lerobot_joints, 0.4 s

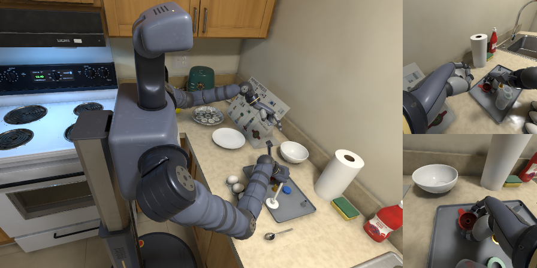R joints 42 -1 -57 68 3 -59 90, 635 103 937, 17 46 -87, 94 -34 0, 30, tips 15 17 124, 15 79 125, 6 44 66, -10 40 59, -21 40 53. L joints 38 49 -24 98 80 -64 14, 582 223 1133, -3 -51 -86, -94 30 -14, 0, tips 33 -78 95, 29 -109 121, 5 -40 64, -10 -37 59, -22 -38 55. Torso joints 830. Base. Camera 50 -524 1719, 21 77 -61, 98 -20 9
{"right_j1.pos": 42.2, "right_j2.pos": -1.0, "right_j3.pos": -57.1, "right_j4.pos": 68.2, "right_j5.pos": 2.6, "right_j6.pos": -59.5, "right_j7.pos": 89.7, "right_grip.pos": 31, "right_thumb_x.pos": 15.0, "right_thumb_y.pos": 16.7, "right_thumb_z.pos": 124.3, "right_index_x.pos": 15.1, "right_index_y.pos": 79.3, "right_index_z.pos": 125.5, "right_middle_x.pos": 6.0, "right_middle_y.pos": 43.5, "right_middle_z.pos": 65.9, "right_ring_x.pos": -9.8, "right_ring_y.pos": 40.2, "right_ring_z.pos": 58.6, "right_little_x.pos": -21.4, "right_little_y.pos": 40.2, "right_little_z.pos": 53.0, "left_j1.pos": 38.4, "left_j2.pos": 48.6, "left_j3.pos": -24.2, "left_j4.pos": 97.9, "left_j5.pos": 80.2, "left_j6.pos": -64.1, "left_j7.pos": 14.0, "left_grip.pos": 0, "left_thumb_x.pos": 33.2, "left_thumb_y.pos": -78.5, "left_thumb_z.pos": 94.5, "left_index_x.pos": 29.1, "left_index_y.pos": -109.4, "left_index_z.pos": 121.4, "left_middle_x.pos": 5.5, "left_middle_y.pos": -40.2, "left_middle_z.pos": 64.3, "left_ring_x.pos": -10.1, "left_ring_y.pos": -37.3, "left_ring_z.pos": 58.9, "left_little_x.pos": -22.2, "left_little_y.pos": -37.8, "left_little_z.pos": 55.0, "t1.pos": 829.9, "forward.pos": 0.0, "left.pos": 0.0, "turn_left.pos": 0.0}

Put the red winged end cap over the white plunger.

{"right_j1.pos": 42.8, "right_j2.pos": 5.2, "right_j3.pos": -54.9, "right_j4.pos": 81.3, "right_j5.pos": 9.5, "right_j6.pos": -65.2, "right_j7.pos": 83.0, "right_grip.pos": 16, "right_thumb_x.pos": 16.2, "right_thumb_y.pos": 37.1, "right_thumb_z.pos": 120.9, "right_index_x.pos": 17.1, "right_index_y.pos": 58.3, "right_index_z.pos": 122.1, "right_middle_x.pos": 6.0, "right_middle_y.pos": 44.6, "right_middle_z.pos": 62.9, "right_ring_x.pos": -9.8, "right_ring_y.pos": 41.0, "right_ring_z.pos": 56.9, "right_little_x.pos": -21.2, "right_little_y.pos": 40.7, "right_little_z.pos": 52.1, "left_j1.pos": 38.5, "left_j2.pos": 48.6, "left_j3.pos": -24.2, "left_j4.pos": 98.0, "left_j5.pos": 80.1, "left_j6.pos": -64.1, "left_j7.pos": 14.2, "left_grip.pos": 0, "left_thumb_x.pos": 32.5, "left_thumb_y.pos": -79.1, "left_thumb_z.pos": 94.7, "left_index_x.pos": 28.6, "left_index_y.pos": -109.0, "left_index_z.pos": 121.5, "left_middle_x.pos": 5.4, "left_middle_y.pos": -40.1, "left_middle_z.pos": 64.8, "left_ring_x.pos": -10.1, "left_ring_y.pos": -37.4, "left_ring_z.pos": 58.8, "left_little_x.pos": -22.1, "left_little_y.pos": -37.8, "left_little_z.pos": 54.9, "t1.pos": 830.0, "forward.pos": 0.2, "left.pos": 0.0, "turn_left.pos": 0.0}
